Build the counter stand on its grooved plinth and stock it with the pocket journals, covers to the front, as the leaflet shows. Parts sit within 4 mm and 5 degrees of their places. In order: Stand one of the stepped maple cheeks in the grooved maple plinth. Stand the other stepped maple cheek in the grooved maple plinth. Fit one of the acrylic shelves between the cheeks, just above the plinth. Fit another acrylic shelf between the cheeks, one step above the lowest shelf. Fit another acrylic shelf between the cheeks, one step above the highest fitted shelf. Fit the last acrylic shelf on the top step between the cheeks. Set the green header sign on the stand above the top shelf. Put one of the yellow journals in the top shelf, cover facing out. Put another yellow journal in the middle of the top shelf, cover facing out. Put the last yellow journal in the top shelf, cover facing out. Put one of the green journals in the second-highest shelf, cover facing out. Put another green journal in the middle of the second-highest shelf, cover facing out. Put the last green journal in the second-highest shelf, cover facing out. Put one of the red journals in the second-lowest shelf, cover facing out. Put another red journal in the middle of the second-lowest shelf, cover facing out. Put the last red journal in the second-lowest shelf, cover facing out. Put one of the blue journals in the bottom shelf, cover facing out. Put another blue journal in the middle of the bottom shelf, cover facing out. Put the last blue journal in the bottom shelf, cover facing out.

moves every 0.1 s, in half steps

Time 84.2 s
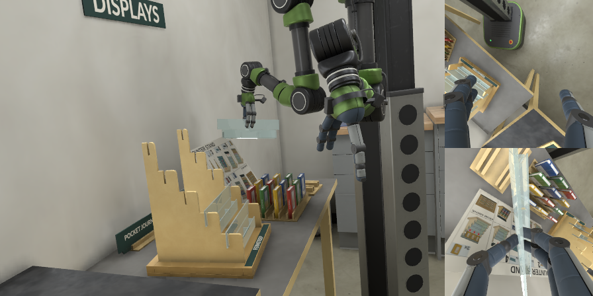C509 R518548684495593464533468411000t500493645i512508646m488508647e574524625 L553545456495597525520526405126t500575645i512426647m488426647e590525525

R405478382500444496500
R408480379501442496500
R412482374501442496500
R421482368503444499500
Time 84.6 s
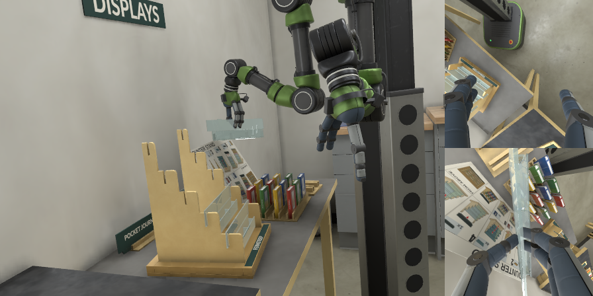C509 R504544665509594466558468426000t500493645i512508646m488508647e575525628 L553545456495597525520526405126t500575645i512426647m488426647e590525525

R429482363502444501500
R441482359501446503500
R455482356500450504500
R470484350498454506500
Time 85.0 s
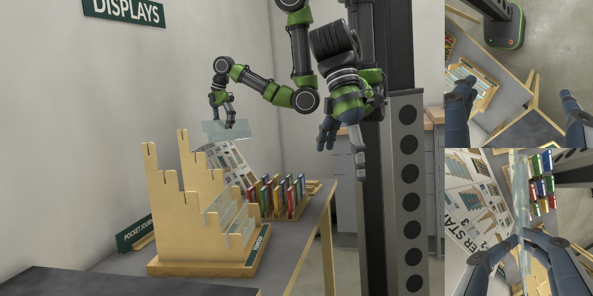C509 R495542643517594471578469445000t500493645i512508646m488508647e573525631 L553545456495597525520526405126t500575645i512426647m488426647e590525525

R482486348497460508500
R489488346497466508500
R490490347497472508500
R487492346499476508500
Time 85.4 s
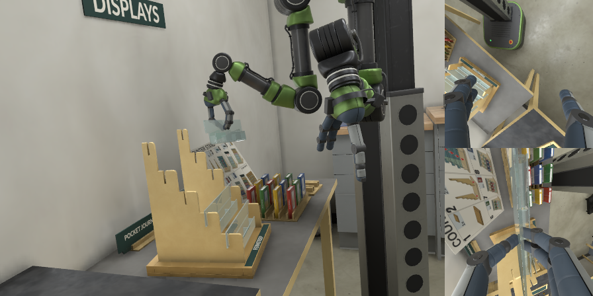C509 R493540619519595474588472461000t500493645i512508646m488508647e573525633 L553545456495597525520526405126t500575645i512426647m488426647e590525525

R482494346502482507500
R475496348502484507500
R469498348504488506500
R464500350506490507500
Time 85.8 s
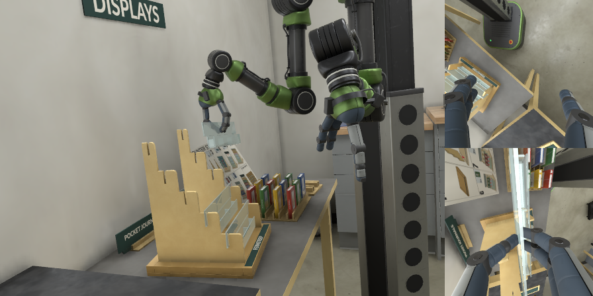C509 R489539596518596478592476468000t500493645i512508646m488508647e566525632 L553545456495597525520526405126t500575645i512426647m488426647e590525525

R460502349506492507500
R457504352508492507500
R454504353508492507500
R451506356509494505500
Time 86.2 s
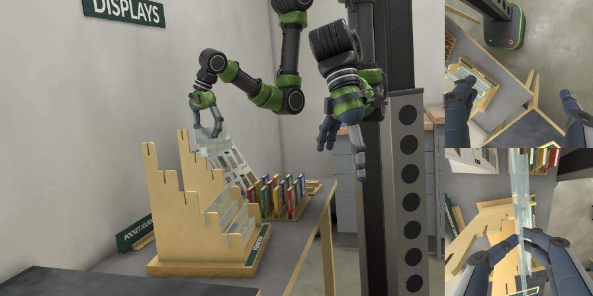C509 R482540573515598484594481472000t500493645i512508646m488508647e553523623 L553545455495597525520526405126t500575645i512426647m488426647e590525525

R450510358509494505500
R451516362511496506500
R452520371511496506500
R462526396
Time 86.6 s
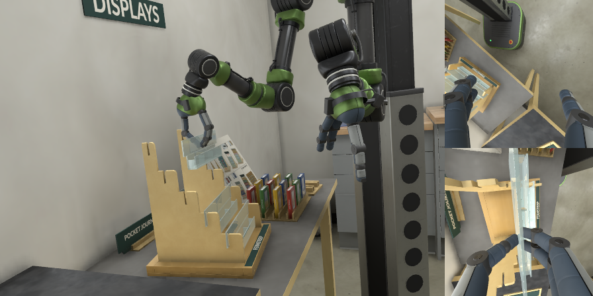C509 R474543551513599490595485473000t500493645i512508646m488508647e542518609 L553545455495597525520526405126t500575645i512426647m488426647e590525525

R470530425505498504500
R484524458
Rt500517491i500484492m500481490
hold
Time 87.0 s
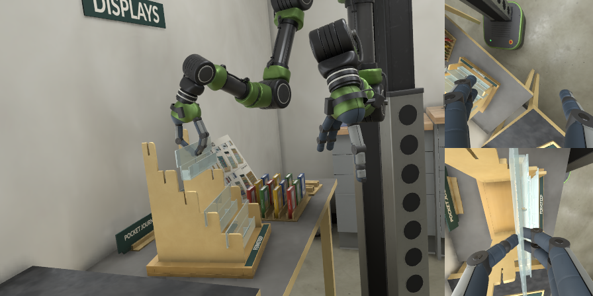C509 R471547544512599492595486473000t500493645i512508646m488508647e539515603 L553545455495597526520526406126t500575645i512426647m488426647e591525526

hold
hold
hold
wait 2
R502498505
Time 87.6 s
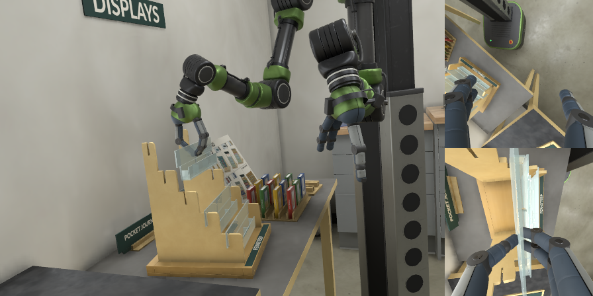C509 R471547543512599492595486473000t500493645i512508646m488508646e539515603 L553545455495597526520526406126t500575645i512426647m488426647e590525525

R502496507
hold
hold
hold
R504512501499496502500
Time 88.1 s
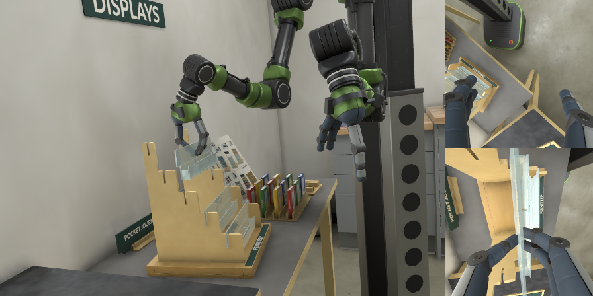C509 R471547544512599492595486473000t500493645i512508646m488508646e539515603 L553545455495597526520526406126t500575645i512426647m488426647e590525525

R506526500497494501500
R508536501
R506534502
R505524508
